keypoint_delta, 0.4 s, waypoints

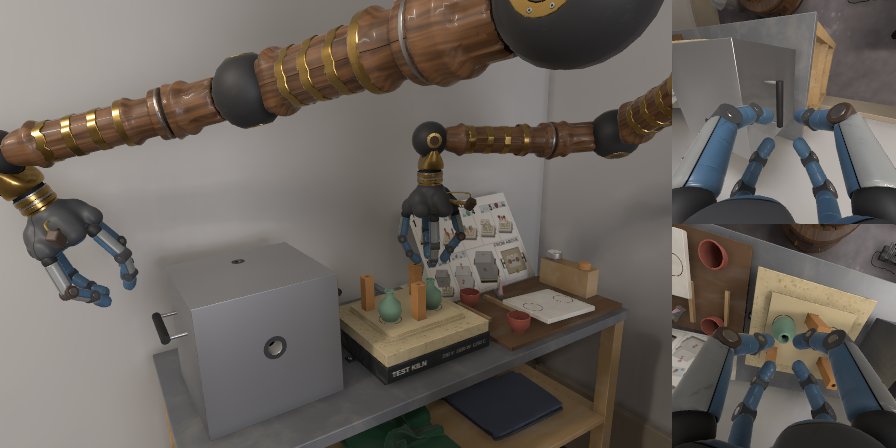R 211 375 1063, 0 100 0, -100 0 5, 44, tips 0 -32 178, 31 0 179, 0 31 179, -31 0 179. L -424 302 781, 40 89 22, -20 32 -93, 47, tips 0 34 179, 34 0 178, 0 -34 178, -34 0 178. Base. Camera 600, -1 26 97, 100 5 0

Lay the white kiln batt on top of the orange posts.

R500500500536500498464500502t500476506i515500504m500515504r485500504 L500500500499501496501499504i500500500m500500500r500500500 B500500500
